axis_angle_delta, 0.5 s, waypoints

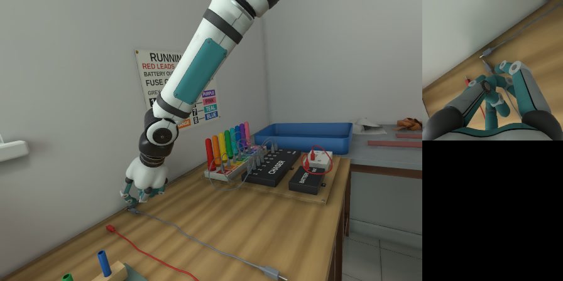R 803 210 50, 56 2 -83, -83 -3 -56, 23, tips 0 31 93, 20 -6 146, 10 -6 122, 7 -15 110, -20 -6 147. Base. Camera 308 489 319, 59 -77 -24, -80 -58 -13

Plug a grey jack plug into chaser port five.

position: 1.3 1.4 -2.1; rotation: -0.18 -0.18 0.97 1.6; gripper: 2.4; thumb: 0.0 -0.3 0.7; index: 0.0 0.0 0.0; middle: -0.3 -0.3 -0.5; ring: 0.6 -0.3 -1.1; little: 0.0 0.0 -0.1
base: 0.0 0.0 0.0
